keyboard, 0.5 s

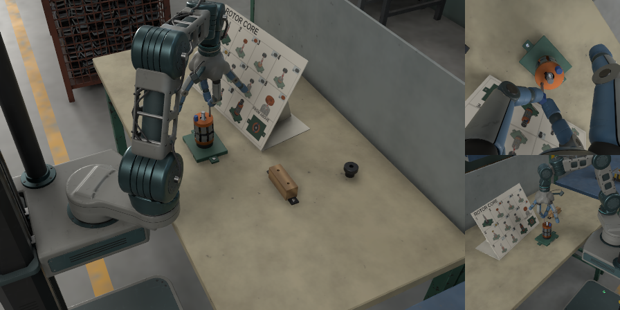R -67 854 1174, -3 100 3, -43 -4 90, 5, tips 0 -12 156, 97 0 156, 0 12 157, -109 0 150. Base. Camera 1024, 0 67 74, 100 0 0

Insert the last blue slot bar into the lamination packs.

> a1 f34 s1 x5
